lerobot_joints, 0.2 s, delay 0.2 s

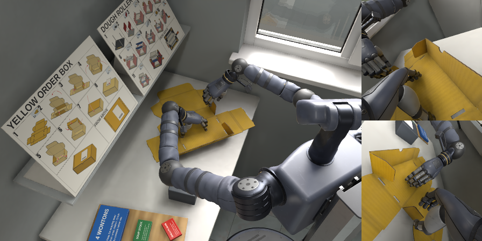R joints 65 18 -53 61 80 -73 -67, 658 -65 76, 25 -2 -97, -5 100 -3, 36, tips 15 21 124, 21 72 125, 4 73 125, -12 73 122, -28 75 109. L joints 61 24 -60 63 95 -77 -71, 588 92 15, 2 -3 -100, 15 99 -3, 96, tips 15 11 122, 21 -106 124, 4 -106 125, -13 -107 122, -28 -104 102. Torso joints 695. Base. Camera -261 660 1286, 56 -33 -76, -51 -86 0
{"right_j1.pos": 65.1, "right_j2.pos": 18.0, "right_j3.pos": -53.2, "right_j4.pos": 60.9, "right_j5.pos": 80.4, "right_j6.pos": -73.2, "right_j7.pos": -67.5, "right_grip.pos": 38, "right_thumb_x.pos": 15.1, "right_thumb_y.pos": 21.2, "right_thumb_z.pos": 124.5, "right_index_x.pos": 20.9, "right_index_y.pos": 72.4, "right_index_z.pos": 125.3, "right_middle_x.pos": 4.2, "right_middle_y.pos": 72.7, "right_middle_z.pos": 124.9, "right_ring_x.pos": -12.5, "right_ring_y.pos": 72.9, "right_ring_z.pos": 121.9, "right_little_x.pos": -27.7, "right_little_y.pos": 75.1, "right_little_z.pos": 109.4, "left_j1.pos": 60.8, "left_j2.pos": 24.3, "left_j3.pos": -59.9, "left_j4.pos": 63.3, "left_j5.pos": 94.5, "left_j6.pos": -76.6, "left_j7.pos": -71.1, "left_grip.pos": 100, "left_thumb_x.pos": 15.0, "left_thumb_y.pos": 11.4, "left_thumb_z.pos": 122.3, "left_index_x.pos": 21.4, "left_index_y.pos": -105.7, "left_index_z.pos": 124.1, "left_middle_x.pos": 4.0, "left_middle_y.pos": -106.0, "left_middle_z.pos": 125.1, "left_ring_x.pos": -12.5, "left_ring_y.pos": -106.7, "left_ring_z.pos": 121.6, "left_little_x.pos": -28.1, "left_little_y.pos": -104.4, "left_little_z.pos": 102.2, "t1.pos": 694.5, "forward.pos": 0.0, "left.pos": 0.0, "turn_left.pos": 0.0}

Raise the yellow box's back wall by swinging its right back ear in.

{"right_j1.pos": 64.1, "right_j2.pos": 16.8, "right_j3.pos": -53.3, "right_j4.pos": 57.6, "right_j5.pos": 80.2, "right_j6.pos": -71.8, "right_j7.pos": -70.1, "right_grip.pos": 38, "right_thumb_x.pos": 15.3, "right_thumb_y.pos": 21.0, "right_thumb_z.pos": 124.5, "right_index_x.pos": 21.7, "right_index_y.pos": 72.0, "right_index_z.pos": 125.1, "right_middle_x.pos": 4.2, "right_middle_y.pos": 72.2, "right_middle_z.pos": 125.4, "right_ring_x.pos": -12.5, "right_ring_y.pos": 72.8, "right_ring_z.pos": 121.9, "right_little_x.pos": -27.6, "right_little_y.pos": 75.0, "right_little_z.pos": 109.4, "left_j1.pos": 60.3, "left_j2.pos": 22.8, "left_j3.pos": -61.8, "left_j4.pos": 60.5, "left_j5.pos": 92.5, "left_j6.pos": -76.2, "left_j7.pos": -71.0, "left_grip.pos": 100, "left_thumb_x.pos": 21.7, "left_thumb_y.pos": 8.1, "left_thumb_z.pos": 123.3, "left_index_x.pos": 21.5, "left_index_y.pos": -105.8, "left_index_z.pos": 124.1, "left_middle_x.pos": 1.2, "left_middle_y.pos": -105.4, "left_middle_z.pos": 127.3, "left_ring_x.pos": -12.6, "left_ring_y.pos": -106.9, "left_ring_z.pos": 121.5, "left_little_x.pos": -28.1, "left_little_y.pos": -104.4, "left_little_z.pos": 102.2, "t1.pos": 693.1, "forward.pos": 0.0, "left.pos": 0.0, "turn_left.pos": 0.0}
